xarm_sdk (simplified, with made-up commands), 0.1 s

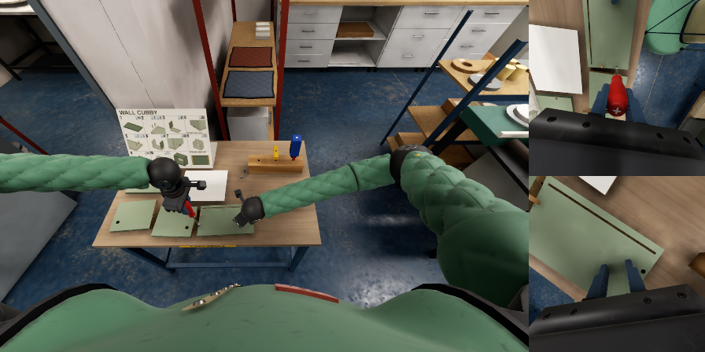R 496 97 31, 26 29 -92, 75 -66 0, 30. L 459 279 199, 0 0 -100, -99 11 0, 27. Base. Head 0 54. Camera 131 2 859, 58 0 -82, 0 -100 0
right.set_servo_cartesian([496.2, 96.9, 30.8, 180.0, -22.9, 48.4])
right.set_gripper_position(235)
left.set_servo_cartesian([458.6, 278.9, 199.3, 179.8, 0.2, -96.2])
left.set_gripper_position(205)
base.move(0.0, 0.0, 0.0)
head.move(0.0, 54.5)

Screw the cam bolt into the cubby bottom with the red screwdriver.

right.set_servo_cartesian([496.8, 96.8, 19.8, 179.9, -22.7, 48.4])
left.set_servo_cartesian([459.0, 279.1, 195.2, 179.9, -0.1, -124.8])
left.set_gripper_position(0)
